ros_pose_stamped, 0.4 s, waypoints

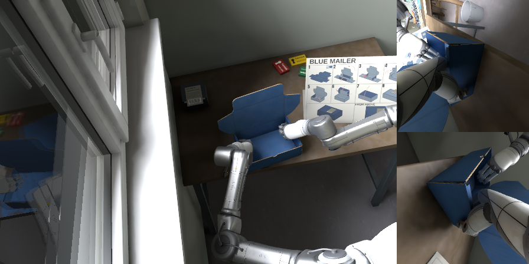R 755 32 844, 69 -21 -70, 14 98 -15, 4, tips 17 40 133, 24 61 133, 6 60 136, -11 59 131. L 770 271 840, 75 2 -67, 21 94 26, 4, tips 17 -41 133, 24 -64 134, 5 -59 135, -11 -57 129. Base. Camera -125 539 2373, 56 -7 -82, -34 -93 -15
right_pose: {position: {x: 0.7552, y: 0.0317, z: 0.8442}, orientation: {x: 0.035, y: 0.921, z: -0.098, w: 0.376}}
right_gripper: {position: 0.0042}
right_thumb: {thumb_x: 0.0170, thumb_y: 0.0404, thumb_z: 0.1326}
right_index: {index_x: 0.0238, index_y: 0.0613, index_z: 0.1331}
right_middle: {middle_x: 0.0055, middle_y: 0.0604, middle_z: 0.1356}
right_ring: {ring_x: -0.0109, ring_y: 0.0594, ring_z: 0.1305}
left_pose: {position: {x: 0.7700, y: 0.2708, z: 0.8401}, orientation: {x: 0.152, y: 0.900, z: 0.076, w: 0.402}}
left_gripper: {position: 0.0038}
left_thumb: {thumb_x: 0.0172, thumb_y: -0.0415, thumb_z: 0.1329}
left_index: {index_x: 0.0240, index_y: -0.0640, index_z: 0.1337}
left_middle: {middle_x: 0.0055, middle_y: -0.0589, middle_z: 0.1352}
left_ring: {ring_x: -0.0113, ring_y: -0.0571, ring_z: 0.1294}
base: {forward: 0.0000, left: 0.0000, turn_left: 0.000}

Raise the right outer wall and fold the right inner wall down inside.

right_pose: {position: {x: 0.8077, y: 0.0161, z: 0.8476}, orientation: {x: 0.006, y: 0.923, z: -0.047, w: 0.382}}
right_gripper: {position: 0.0004}
right_thumb: {thumb_x: 0.0190, thumb_y: 0.0683, thumb_z: 0.1197}
right_index: {index_x: 0.0228, index_y: 0.0493, index_z: 0.1292}
right_middle: {middle_x: 0.0055, middle_y: 0.0454, middle_z: 0.1296}
right_ring: {ring_x: -0.0109, ring_y: 0.0553, ring_z: 0.1294}
left_pose: {position: {x: 0.7980, y: 0.2558, z: 0.8377}, orientation: {x: 0.108, y: 0.906, z: 0.101, w: 0.396}}
left_gripper: {position: 0.0012}
left_thumb: {thumb_x: 0.0199, thumb_y: -0.0697, thumb_z: 0.1199}
left_index: {index_x: 0.0227, index_y: -0.0511, index_z: 0.1292}
left_middle: {middle_x: 0.0061, middle_y: -0.0485, middle_z: 0.1310}
base: {forward: 0.0005, left: -0.0002, turn_left: 0.000}
